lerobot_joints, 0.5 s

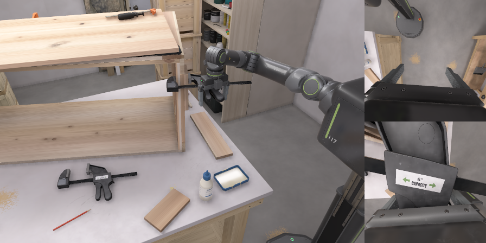R joints 24 83 107 -87 112 114, 415 -479 1314, 2 4 -100, -100 -1 -2, 110. L joints 13 146 130 145 -69 25, 310 319 1420, 0 0 -100, 0 100 0, 110. Torso joints 928. Camera 928 413 1998, -30 -73 -62, -92 39 -2
{"right_j1.pos": 24.4, "right_j2.pos": 82.7, "right_j3.pos": 106.6, "right_j4.pos": -87.1, "right_j5.pos": 112.2, "right_j6.pos": 114.3, "right_grip.pos": 100, "left_j1.pos": 12.6, "left_j2.pos": 146.4, "left_j3.pos": 129.9, "left_j4.pos": 144.9, "left_j5.pos": -68.7, "left_j6.pos": 25.3, "left_grip.pos": 100, "t1.pos": 927.6}

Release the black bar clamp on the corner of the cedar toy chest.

{"right_j1.pos": 22.8, "right_j2.pos": 82.4, "right_j3.pos": 107.0, "right_j4.pos": -87.9, "right_j5.pos": 110.9, "right_j6.pos": 114.0, "right_grip.pos": 100, "left_j1.pos": 12.6, "left_j2.pos": 146.4, "left_j3.pos": 129.9, "left_j4.pos": 144.9, "left_j5.pos": -68.7, "left_j6.pos": 25.3, "left_grip.pos": 100, "t1.pos": 927.6}
